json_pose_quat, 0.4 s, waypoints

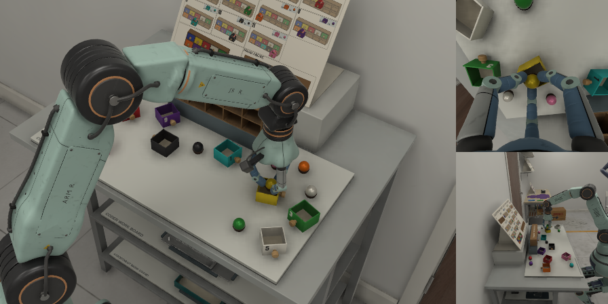R 450 -179 859, 1 0 -100, 58 82 0, 21, tips 0 -18 146, 16 9 146, -16 9 146. Base. Camera -250 -589 1732, 57 43 -70, 63 -78 3
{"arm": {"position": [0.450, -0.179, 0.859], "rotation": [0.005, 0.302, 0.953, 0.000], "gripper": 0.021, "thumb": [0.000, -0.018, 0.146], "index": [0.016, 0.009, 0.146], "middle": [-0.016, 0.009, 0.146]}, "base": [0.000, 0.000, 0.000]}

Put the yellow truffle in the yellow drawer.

{"arm": {"gripper": 0.020, "index": [0.017, 0.010, 0.146], "middle": [-0.017, 0.010, 0.146]}}
